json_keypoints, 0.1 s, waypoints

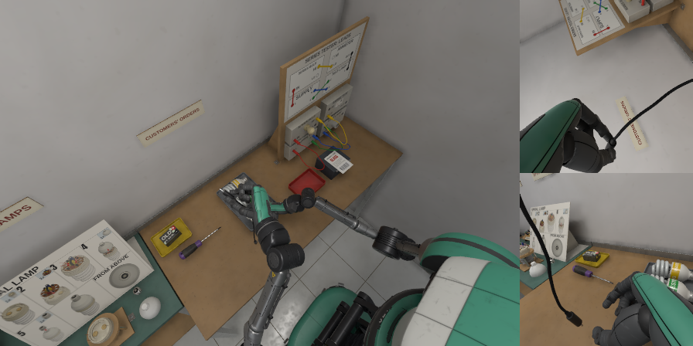R 553 -13 131, -11 72 -69, 98 17 3, 17, tips 15 25 125, 15 70 126, 6 44 74, -10 40 66, -21 39 60. L 573 57 470, 92 32 -24, -35 93 -9, 1, tips 11 -34 125, 16 -57 126, 6 -44 65, -10 -43 58, -21 -41 53. Base. Camera 288 216 1053, 40 -37 -84, -73 -69 -4
{"right": {"points": [565.8, -98.7, 214.1, 534.9, -16.0, 130.7, 571.3, -9.7, 131.7], "thumb": [14.7, 24.6, 124.6], "index": [15.2, 69.5, 125.8], "middle": [6.3, 43.5, 74.4], "ring": [-10.0, 40.2, 66.1], "little": [-21.1, 39.4, 59.6]}, "left": {"points": [462.6, 17.9, 498.8, 568.8, 66.3, 469.4, 576.3, 46.7, 471.4], "thumb": [11.1, -34.4, 124.9], "index": [16.1, -56.8, 125.7], "middle": [6.4, -44.1, 65.1], "ring": [-10.0, -42.6, 58.2], "little": [-21.5, -40.9, 53.0]}, "base": [0.0, 0.0, 0.000]}

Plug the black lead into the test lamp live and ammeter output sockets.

{"right": {"points": [542.6, -58.1, 225.7, 521.9, 12.7, 129.3, 557.6, 19.0, 133.2], "thumb": [14.6, 25.2, 124.5], "index": [15.1, 68.9, 125.8], "middle": [6.2, 43.6, 74.4], "ring": [-10.1, 40.1, 66.0], "little": [-21.6, 39.6, 58.0]}, "left": {"points": [461.7, 18.3, 498.3, 568.2, 66.3, 468.9, 575.3, 47.6, 470.8], "thumb": [13.1, -43.4, 122.7], "index": [17.3, -49.2, 123.7], "middle": [6.4, -44.1, 65.2], "ring": [-10.1, -42.7, 57.2], "little": [-21.8, -40.9, 52.1]}, "base": [-0.4, 0.5, 0.001]}
